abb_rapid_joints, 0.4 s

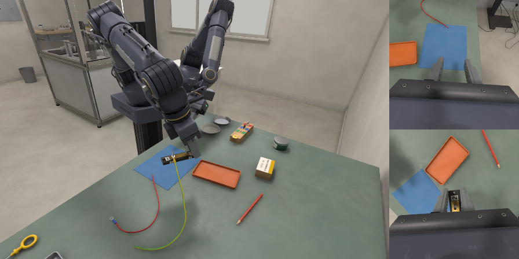R joints 18 43 7 61 -5 68 99, 610 -321 145, 14 31 -94, 92 -39 1, 24. L joints -30 52 5 103 82 17 51, 421 -203 101, 12 -76 -64, -99 -15 -1, 42. Torso joints 538. Camera 934 -650 489, -60 61 -51, 70 71 2
T_ROB_R: MoveAbsJ [18.1,43.0,6.6,60.7,-4.6,68.3,99.2], vmax, fine, tool0;
T_ROB_R: g_MoveTo 23.9;
T_ROB_L: MoveAbsJ [-30.1,52.1,4.9,102.8,81.8,16.7,51.2], vmax, fine, tool0;
T_ROB_L: g_MoveTo 42.0;
Set_torso [538.1];

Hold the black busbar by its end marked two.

T_ROB_R: MoveAbsJ [20.2,35.8,10.6,72.8,-6.5,70.3,84.8], vmax, fine, tool0;
T_ROB_R: g_MoveTo 0.0;
T_ROB_L: MoveAbsJ [-30.0,52.2,5.0,102.8,81.9,16.7,50.9], vmax, fine, tool0;
